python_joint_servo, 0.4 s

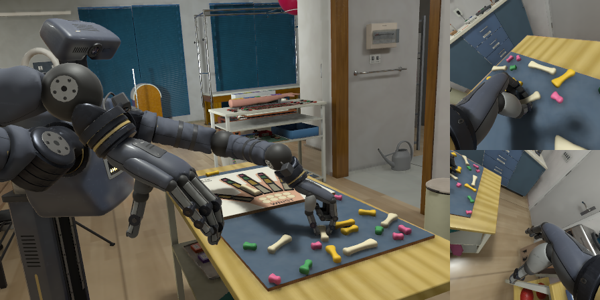R joints 37 120 -27 122 105 -53 20, 398 -433 250, 0 0 -100, 100 0 0, 96, tips 15 -12 123, 21 106 124, 4 106 125, -13 107 122, -28 104 102. L joints 70 20 -76 81 42 -66 67, 653 12 27, 0 -20 -98, -100 0 0, 4, tips 15 -34 125, 16 -63 125, 7 -43 74, -10 -40 66, -21 -39 59. Torso joints 549. Base. Camera 542 -878 463, -14 96 -23, 99 12 -8
right.servo_j([0.641, 2.096, -0.472, 2.135, 1.839, -0.922, 0.347])
right.gripper.move(0.096)
right.move_thumb(0.015, -0.012, 0.123)
right.move_index(0.021, 0.106, 0.124)
right.move_middle(0.004, 0.106, 0.125)
right.move_ring(-0.013, 0.107, 0.122)
right.move_little(-0.028, 0.104, 0.102)
left.servo_j([1.214, 0.348, -1.322, 1.412, 0.739, -1.152, 1.165])
left.gripper.move(0.004)
left.move_thumb(0.015, -0.034, 0.125)
left.move_index(0.016, -0.063, 0.125)
left.move_middle(0.007, -0.043, 0.074)
left.move_ring(-0.010, -0.040, 0.066)
left.move_little(-0.021, -0.039, 0.059)
torso.move(0.549)
base.move(0.000, 0.000, 0.000)

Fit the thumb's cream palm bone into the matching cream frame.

right.servo_j([0.640, 2.097, -0.471, 2.137, 1.838, -0.922, 0.348])
left.servo_j([1.252, 0.415, -1.285, 1.497, 0.837, -1.172, 1.052])
left.gripper.move(0.000)
left.move_thumb(0.016, -0.044, 0.121)
left.move_index(0.017, -0.052, 0.122)
left.move_middle(0.007, -0.043, 0.071)
left.move_ring(-0.010, -0.040, 0.063)
left.move_little(-0.020, -0.039, 0.056)
